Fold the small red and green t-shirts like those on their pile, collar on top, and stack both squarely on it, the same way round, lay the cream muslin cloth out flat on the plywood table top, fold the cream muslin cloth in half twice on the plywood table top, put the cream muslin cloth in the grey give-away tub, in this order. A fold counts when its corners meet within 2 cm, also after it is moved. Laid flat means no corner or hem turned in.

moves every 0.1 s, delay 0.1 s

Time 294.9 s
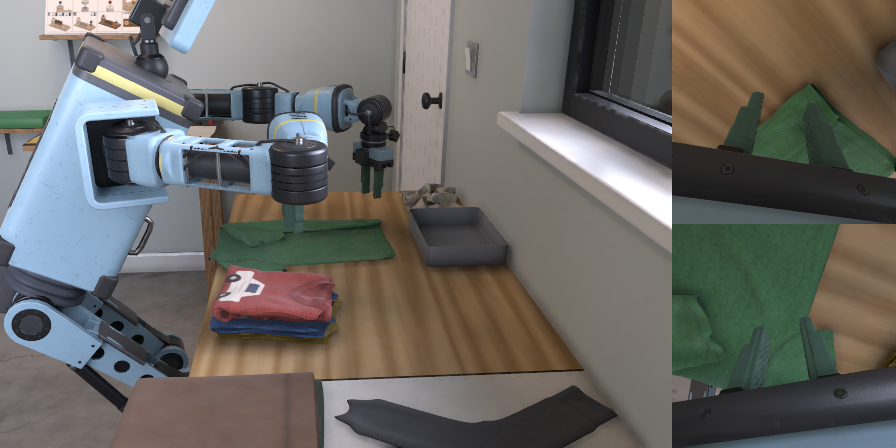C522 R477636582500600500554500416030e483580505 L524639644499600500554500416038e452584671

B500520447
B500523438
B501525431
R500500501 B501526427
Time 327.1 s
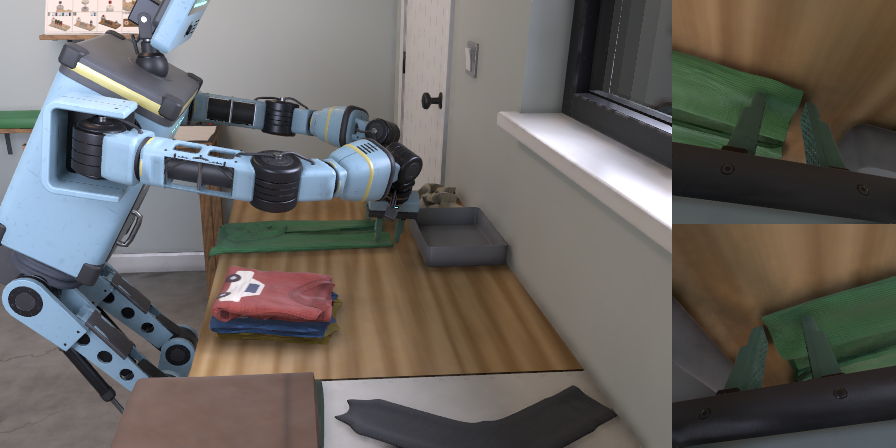C522 R531652602491594532400493494037e472596541 L527653636495594468600507505034e462597690

L500500500
hold
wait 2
R500502500 L500502500
R500506501 L500506499
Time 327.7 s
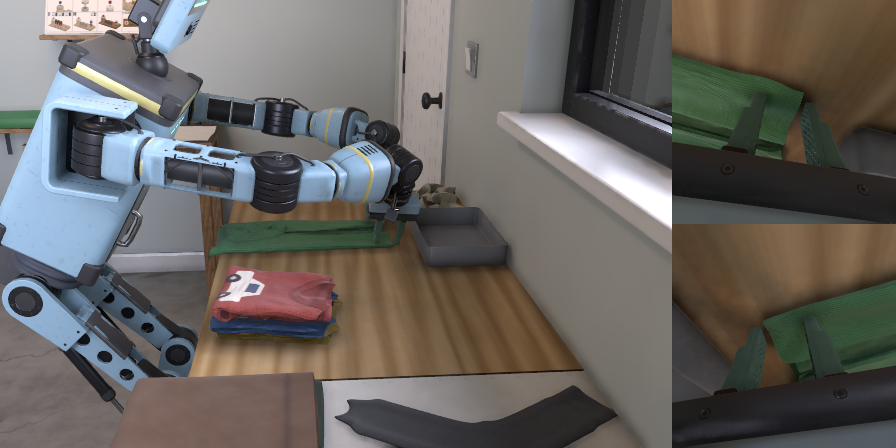C522 R531652602491594532400493494037e472596541 L527653636495594467600507505034e462597690

R499508501 L500508499
R499506501 L500505499
R499505501 L500504499
hold
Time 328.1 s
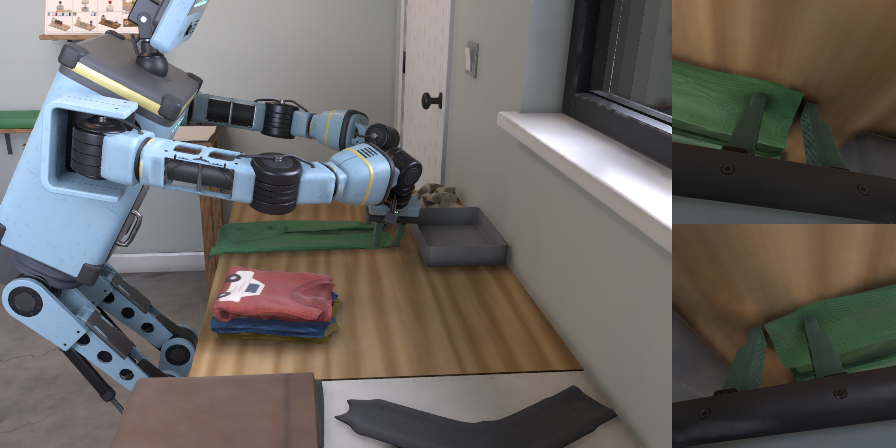C522 R531653602492594532400493494037e472596542 L527655635495594467600507505034e462598690

L500504499500499500503
R500504501
hold
hold
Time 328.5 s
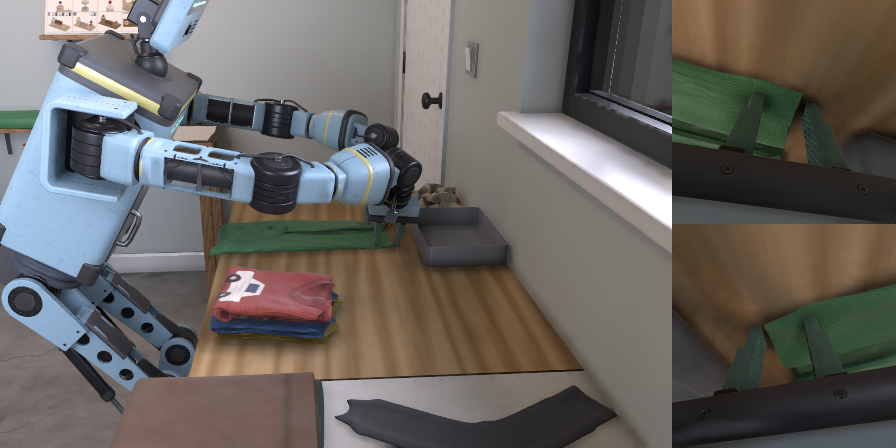C522 R531653602491594532400493494037e472596542 L526655635496594467600506506037e462598690

R499504501500500500495 L500503500500501501495
R498504501 L499503500
R498504501500500500493 L498503500500500500496
R498504500 L497503499
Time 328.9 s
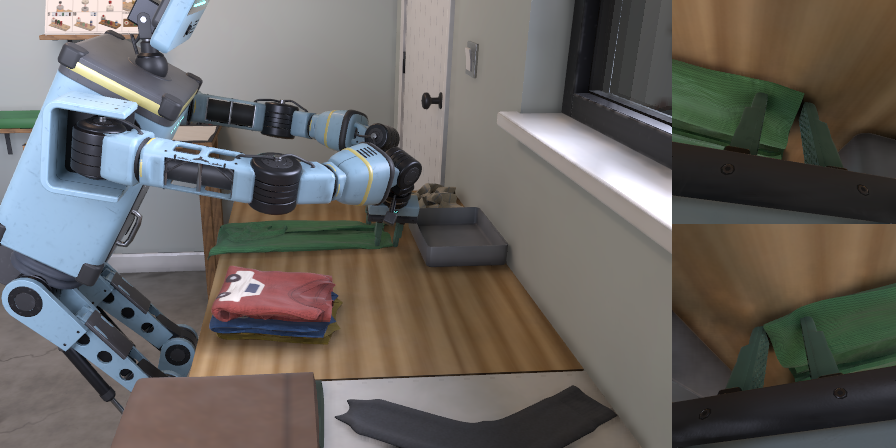C522 R530653602491594532400493494028e472596541 L526655635495594467600507506028e462598690

R498504500500500500496 L498503500500500500495
R497504500 L498504500500500501500
R497504500500500500496 L498504500500500501496
R497504500 L497504500
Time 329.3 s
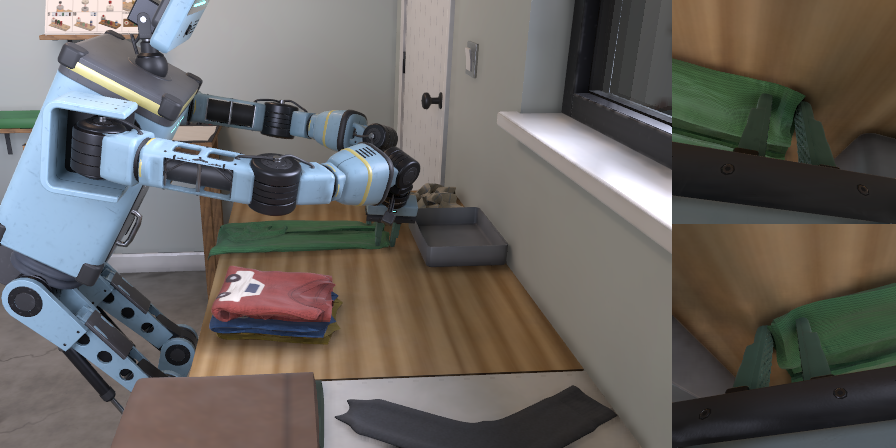C522 R529653602491594532400493494020e471597540 L525655635495594467600507506020e461598691

R498505500500500500496 L497504501500500500496
R497505500 L497504501
R497504500500500500496 L498504500500500500496
R497504499 L498504500
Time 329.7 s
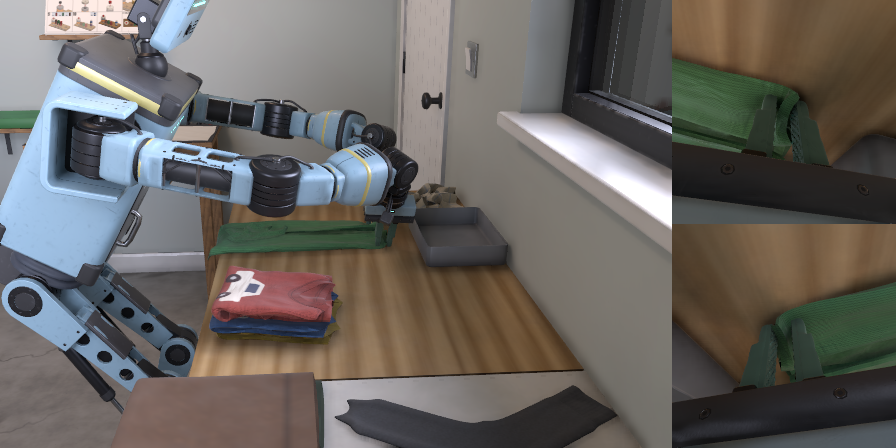C522 R528653602492594532400493494012e471597539 L524655635495594467600507506012e461599692

R497505500500500500497 L497504500501500500497
R497505500
R497505499500500501497 L498504500500500501497
R497504499 L497504500
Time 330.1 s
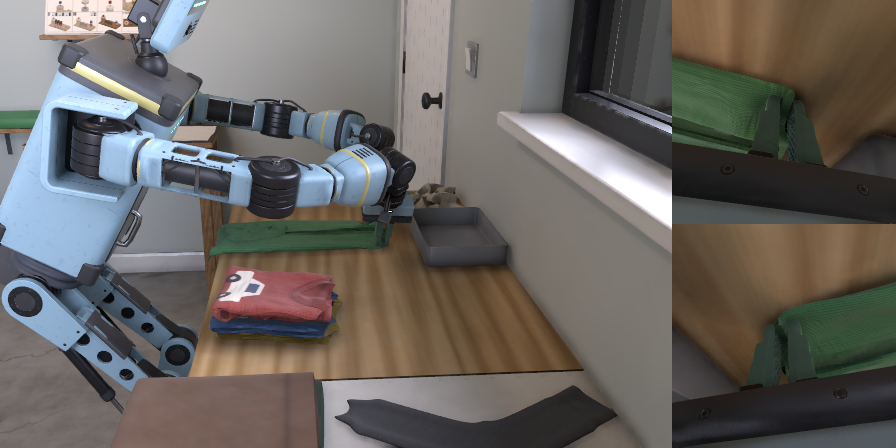C522 R527653602492594532400494494005e471597537 L523655635496594467600507506005e461599693

hold
R498505500
hold
R499505499499500500490
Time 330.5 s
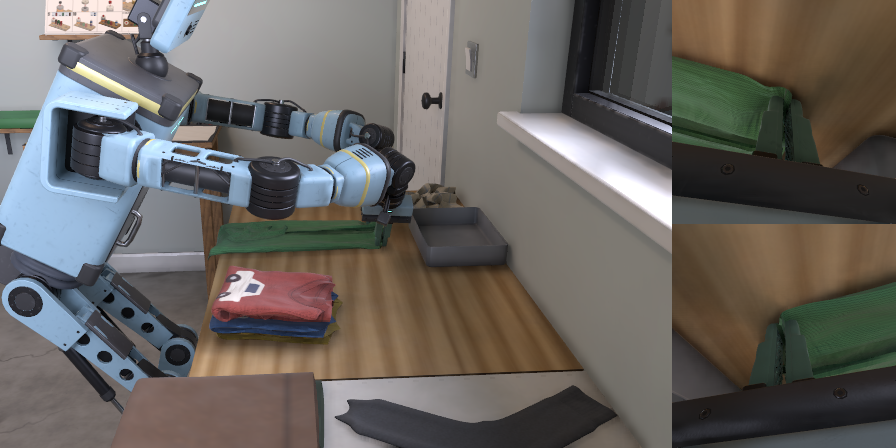C522 R527653602492594533400493494005e471597537 L523655635495594467600507506005e461599694

hold
hold
hold
L499505501
hold
hold
hold
L499504501
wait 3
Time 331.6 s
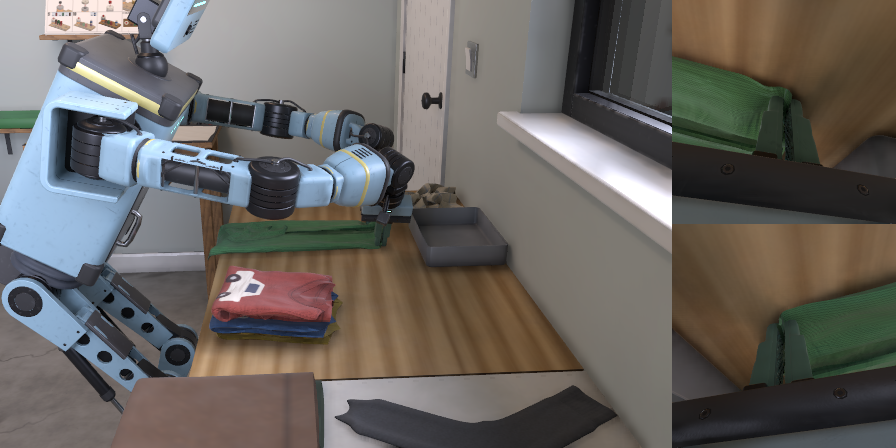C522 R527653602492594532400494494004e471597537 L523655635495594467600507506005e461599694

L500505500
hold
L499504501
hold
hold
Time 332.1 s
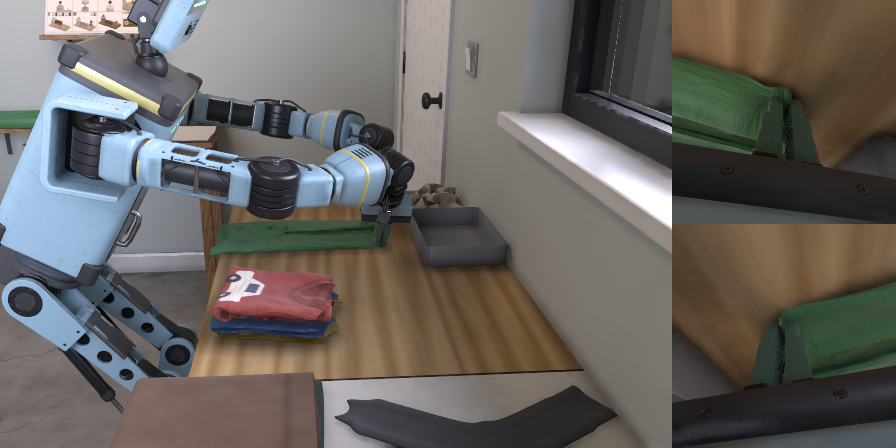C522 R527653602492594532400494494004e471597537 L523655635495594467600507506005e461599694

hold
hold
L500505500
hold
hold
L500504501
R499505500
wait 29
R499498499 L499499501501500499500
R498492498 L498492501
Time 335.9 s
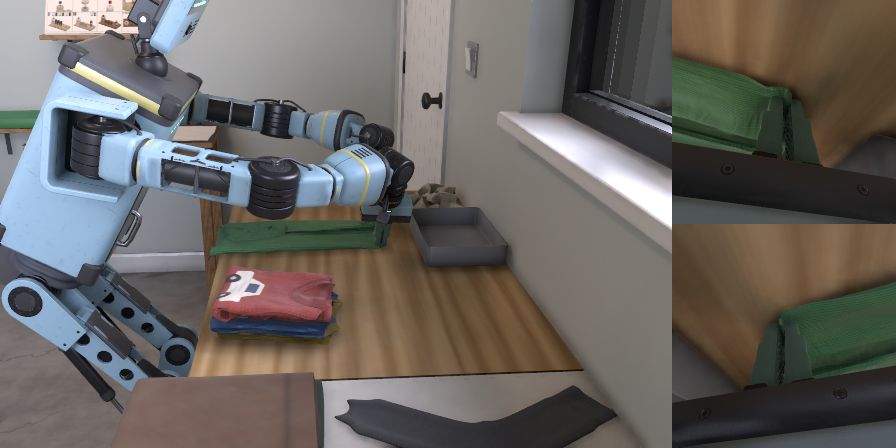C522 R527653602492594532400494494004e471597537 L523655635495594467600507506005e460599694

R497486498500500499500 L498486501501500498500
R497483498500500498500 L497482501
R496481498500500497500 L496480501500500497500
R495480499500500496500 L495480501500499495500
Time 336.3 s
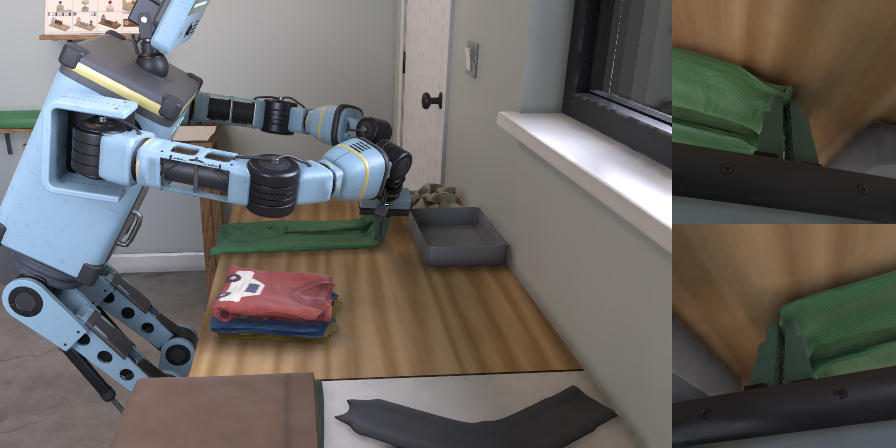C522 R526647601494595532400496494004e471594533 L522648635498595468600504506004e460596698

R493479499500500495500 L493480501501500495500
R492477499501500495500 L491478500501500495500
R491477499501500495500 L490477500501500494500
R490478499500500495500 L489478500500500495500
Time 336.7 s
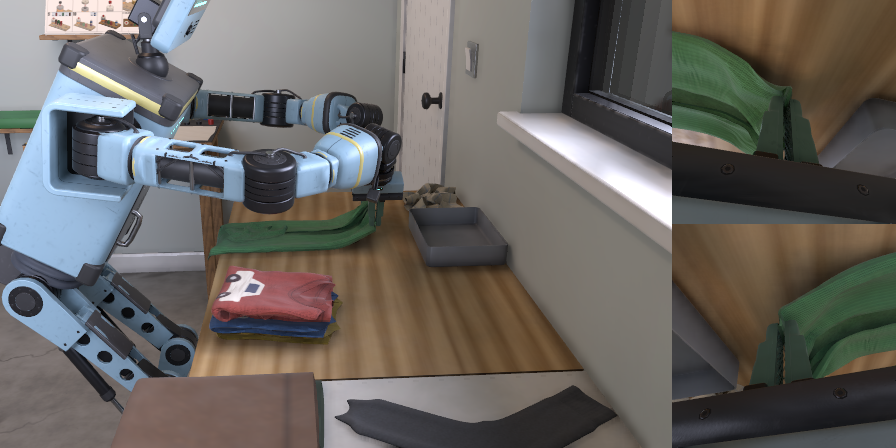C522 R523637601501594533400503494004e470590526 L519639635506595468600496506004e458592705

R488478499500500495500 L489479500500500495500
R487479498500500495500 L488479500501500495500
R487481499500500495500 L486480499501500495500
R486482499500500495500 L485482499500500495500
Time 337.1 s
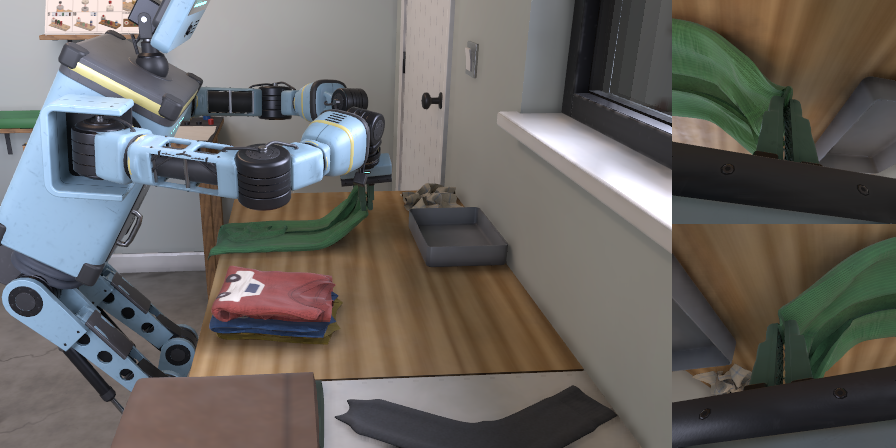C522 R517628601508594533401511494004e469585520 L513629635513594469599488506004e456588710

R486484499500500495500 L485484500500500495500
R486485499501500495500 L486486500501500496500
R486487499501500496500 L486487499501500496500
R486489499500500496500 L486489499500500496500
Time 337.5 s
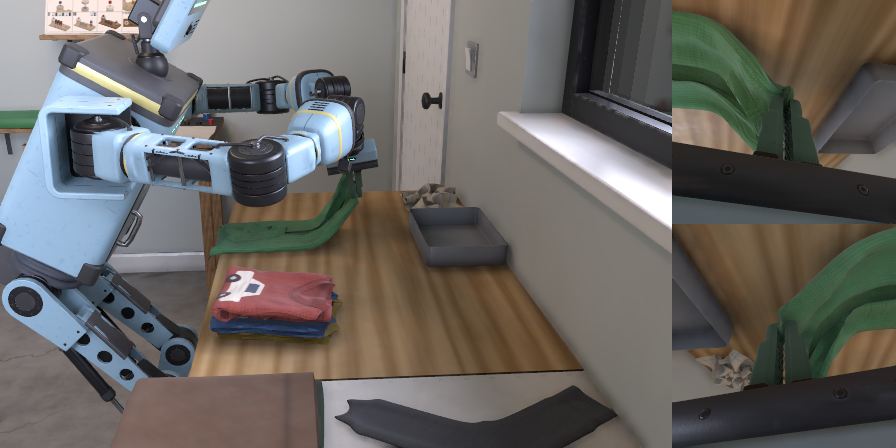C522 R511621601515593534402518494004e467583515 L507622634520593469598481506004e454585715

R487490499500500496500 L487491500500500496500
R489491499500500497500 L489493500501500497500
R494495499 L493495499
R498499499
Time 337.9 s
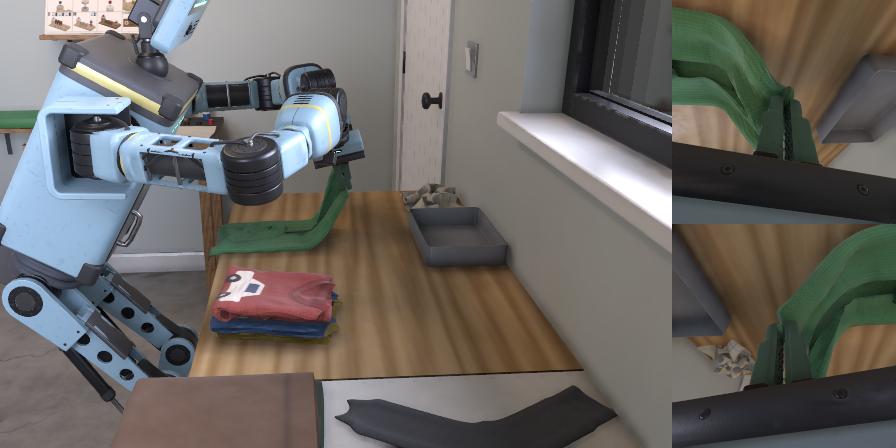C522 R506617600520592534403523494004e466581512 L502618634525592470597475506004e453584717

hold
hold
R500500500500500499500
hold
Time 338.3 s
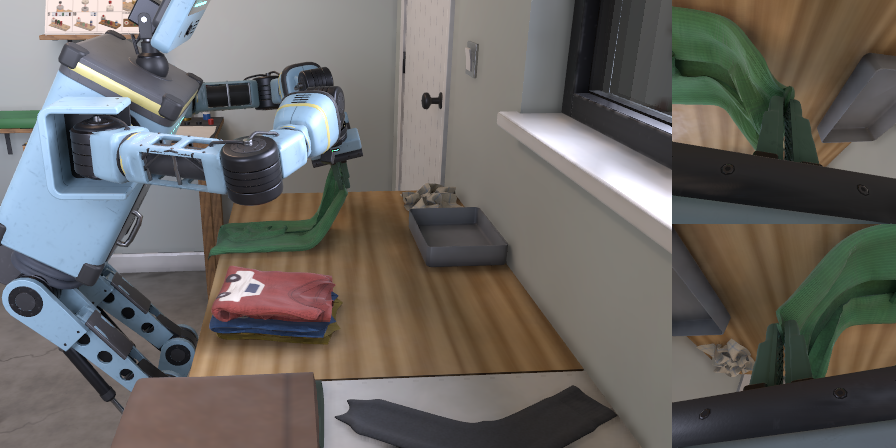C522 R506617600520592534403523494004e466581512 L502618634525592470597476506004e453584717

R498499499 L497498500
R492495499500500498500 L492494500500501498500
R486492498500500497500 L487490499500501497500
R481490498500500496500 L483488499500500496500
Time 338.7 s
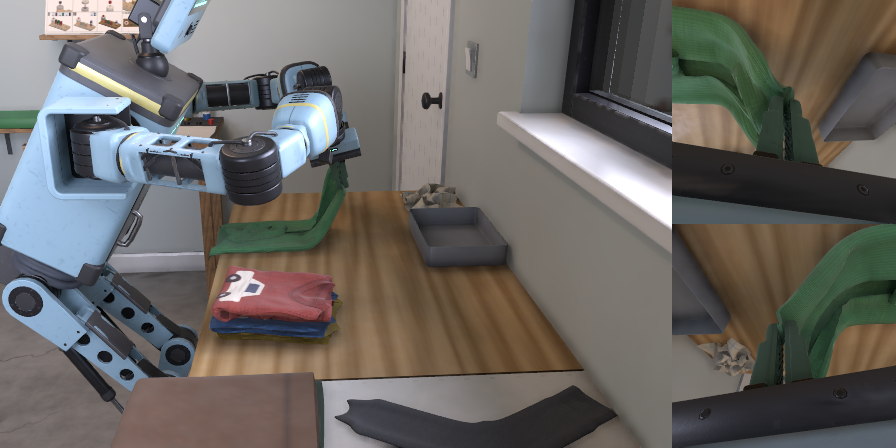C522 R503616600522592534403525494004e465580510 L499617634526591469596474505004e452583718

R480490497500500496500e495491491 L481489499500500496500
R478491497500500496500 L479491499500500496500
R477493498500500496500 L478492499500500496500
R478494498500500496500 L478494499500500496500
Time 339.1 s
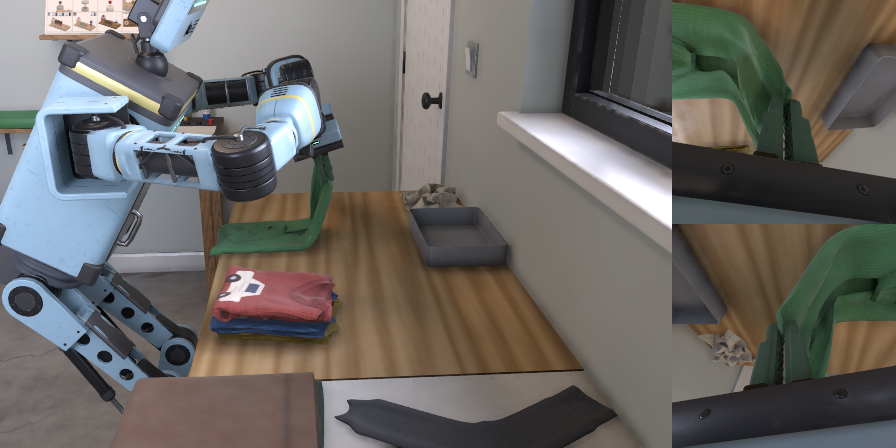C522 R494612599527590534405531495004e463577506 L491612633532590469595468505004e450581721

R479494498500500496500 L479495499501500496500
R482496498500500496500 L482496500501500496500
R487498499500500497500 L487498500
R494499500 L494500500
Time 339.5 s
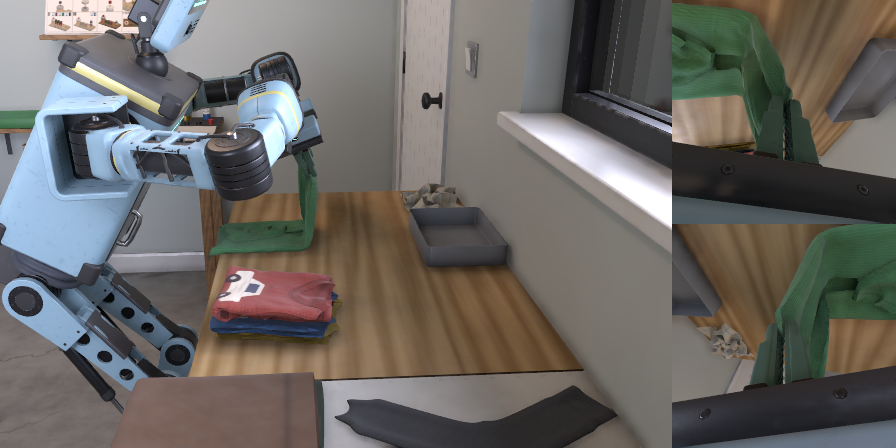C522 R486610598532588534407536495004e461576504 L482610633537588469593463505004e448580723

L499500500500500500500
R500500500 L500500500
hold
hold
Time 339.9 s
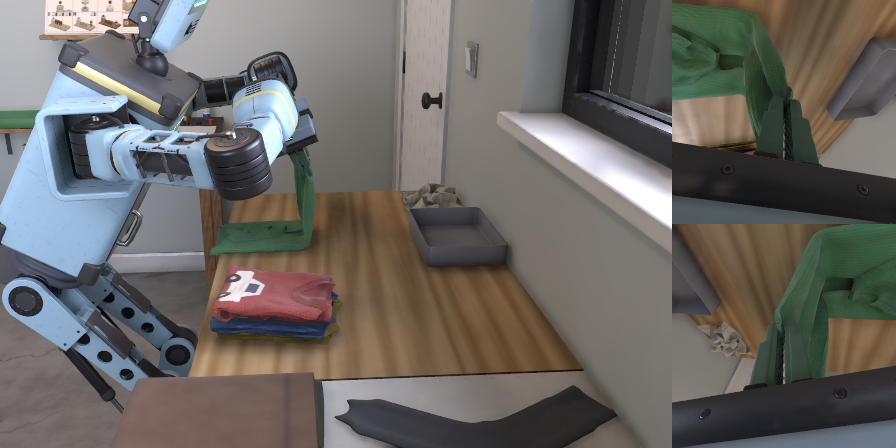C522 R485609599533588534407537495004e461576505 L481610633537588469593462505004e448580723

R501500500 L501500500
R502500500 L502500500 B499500500
R503500500 L503500500 B497500500
R503500500 L503500500 B496500500
